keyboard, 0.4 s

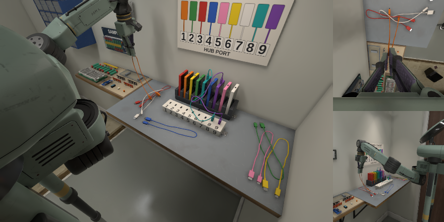R -188 287 786, 2 100 9, -52 9 -85, 3. Base. Camera 534, -3 66 75, 100 4 0

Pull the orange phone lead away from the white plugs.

> d54 r20 s36 i4 l2 z3
